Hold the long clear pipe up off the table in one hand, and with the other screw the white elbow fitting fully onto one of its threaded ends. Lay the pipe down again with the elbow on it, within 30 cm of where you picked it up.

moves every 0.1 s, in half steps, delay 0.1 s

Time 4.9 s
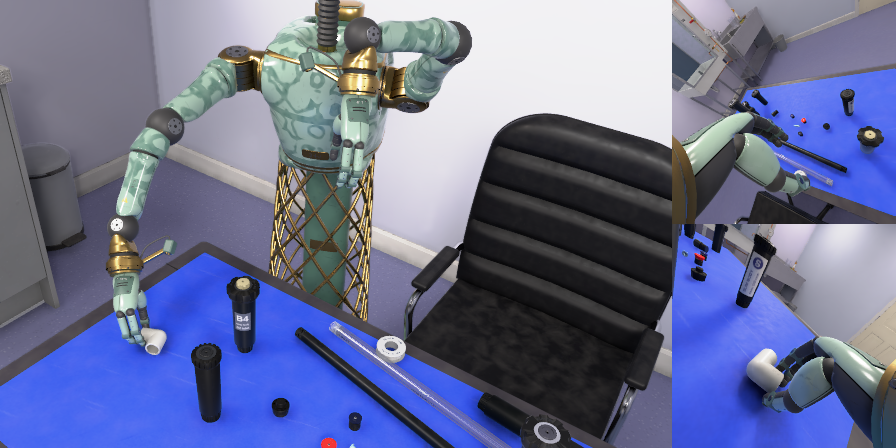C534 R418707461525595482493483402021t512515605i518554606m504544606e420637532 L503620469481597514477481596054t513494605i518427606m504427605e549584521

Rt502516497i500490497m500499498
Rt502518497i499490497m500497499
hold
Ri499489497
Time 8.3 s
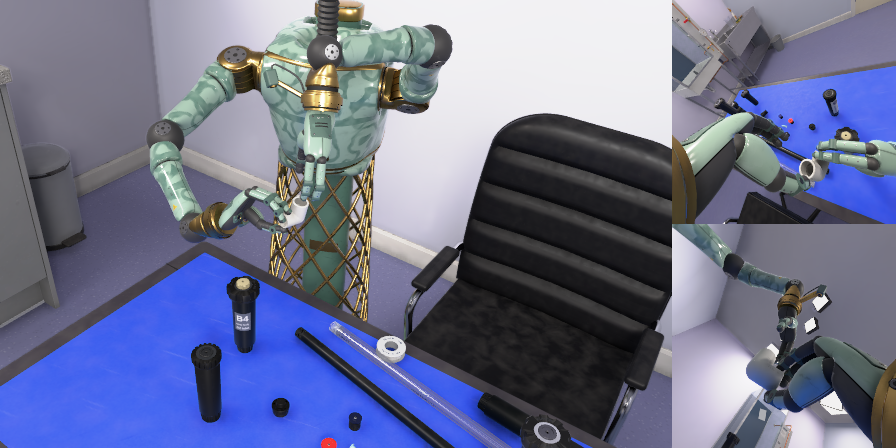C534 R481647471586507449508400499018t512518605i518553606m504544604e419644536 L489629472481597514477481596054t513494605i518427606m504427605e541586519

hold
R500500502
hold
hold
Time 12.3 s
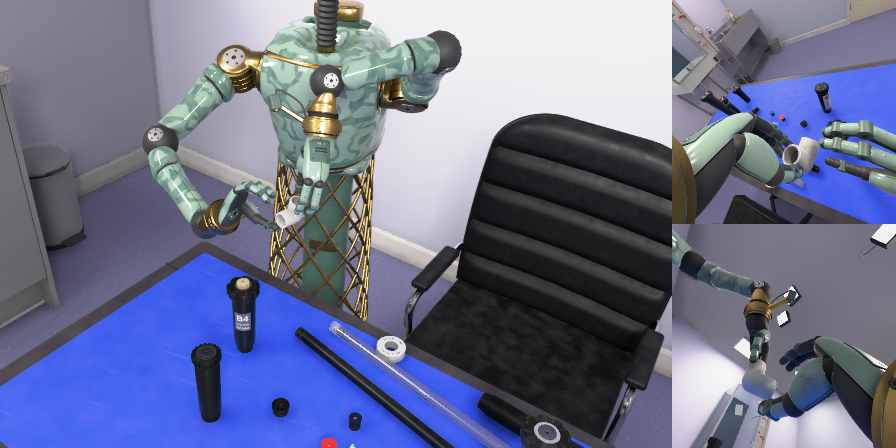C534 R476648478578492438480403488054t512506604i518573606m503572605e414651544 L488641475475596512479482596021t512480605i518445606m503448605e545588517

R541514515521524453500 L516504503497470510500
R541512515519524453500 L520504503495458512500
R541510515519524453500 L522506504495452512500t502486496i499512496
R541508515519522455500 L522506504495450514500i499513496
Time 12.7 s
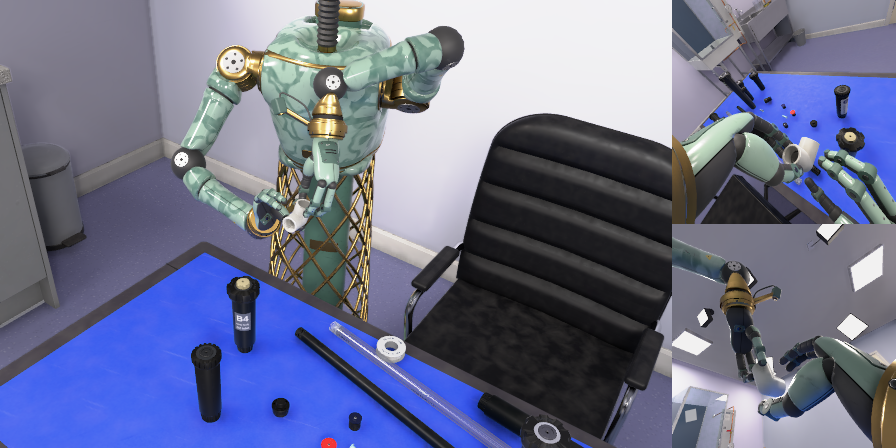C534 R484651480559477423444419481054t512506604i518573606m503572605e427665547 L491642475466594502456482588020t513479605i518444606m503448605e546586519

R537508513519520459500e585536514 L520506503495448514500t502485496
R531506510517518463500e581526514 L520506505495448514500
R525504508514514469500 L518508505495450514500m500502499
R522502508510512477500 L518506503495450514500
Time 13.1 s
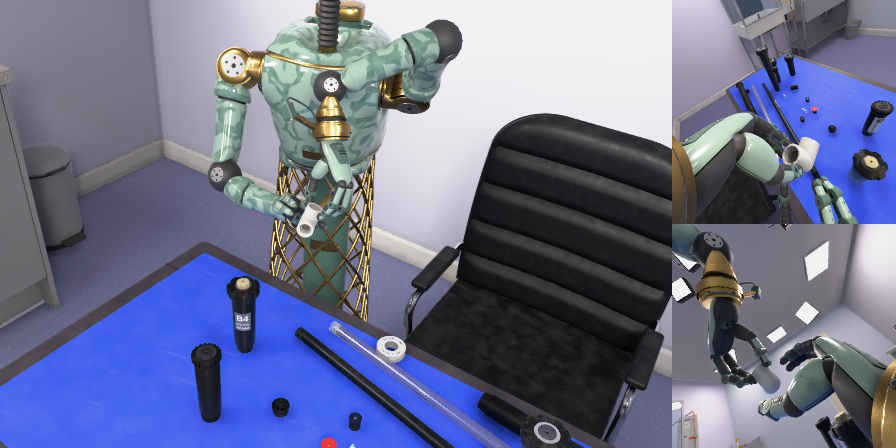C534 R491652482539474412420443482054t512506604i518573606m503572605e445673551 L495643475459590484428479566020t512479604i518445606m503448605e545584521

R514502505507508484500 L516506503495454512500
R504500504 L512506505495460512500
L508504505495468510500
L506502504498476506500
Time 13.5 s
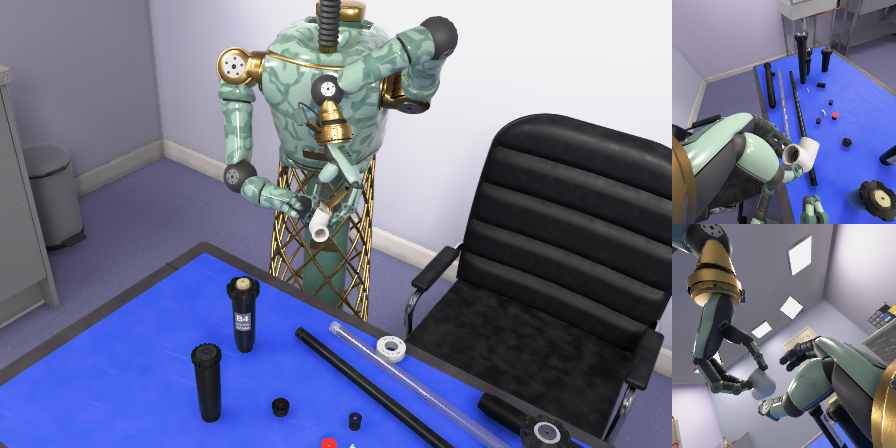C534 R494653482532474409414452483054t512506604i518573606m503572605e453674552 L499644474458585467412473540020t512479604i518445606m503449604e542583522

L504502504500484504500
hold
L500500502
hold
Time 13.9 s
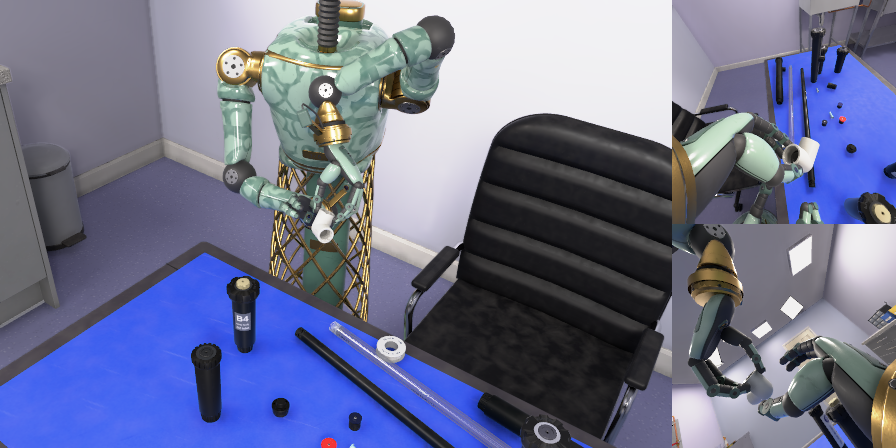C534 R494652483532474409414452483054t512506604i518573606m503572605e453674552 L500645474460584462410471531020t512479604i518445606m503449604e541583522

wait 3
R496500502 L496498504
hold
hold
L498500504
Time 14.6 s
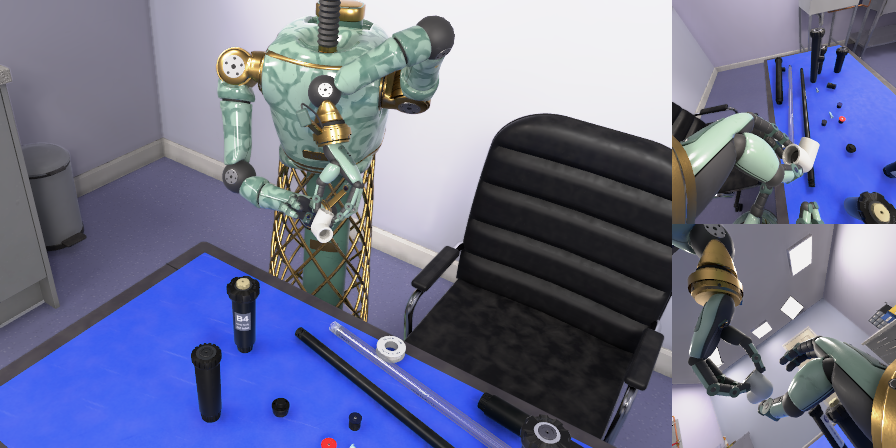C534 R493653482532474409414452483054t512506604i518573606m503572605e452674551 L499645474460584463410471531020t512479604i518445606m503449604e541583522

hold
Rt500504500i500498500m500498500
R503494492504502496500t500506500i500496500m500495500
R508488477511502493500i500496500
R510488469513502493500t500505500i500496500m500495500
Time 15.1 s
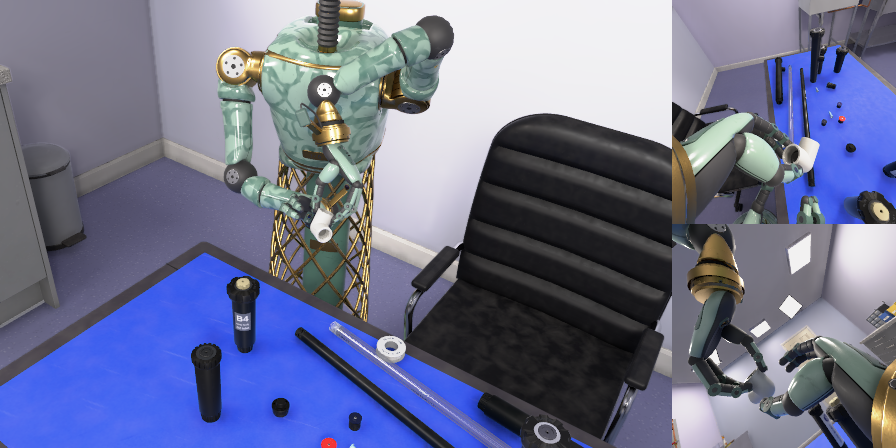C534 R494652481531476408413454483047t512510604i518570606m503569605e453673551 L499645475460584463410471531020t512479604i518445606m503449604e541583522

R512488467510500495500t500504500i500495500m500495500 Lt503485496i499514495m501501500
R510490471506500496500t500504500i500495500m500495500
R506494476t500504500i500495500m500495500
R501496488t500504500i500494500m500495500
